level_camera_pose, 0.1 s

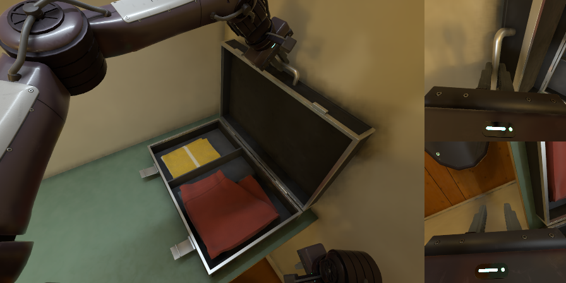R 233 625 99, -3 99 13, -24 -14 96, 31. L 196 291 555, 61 70 36, -61 71 -35, 12. Base. Head 10 48. Camera 767, 0 75 67, 100 0 0
R558656275497599513476486596031 L549573389561570536439571465012 B500500500 E500500

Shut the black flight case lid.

L544573386561571535439571465011
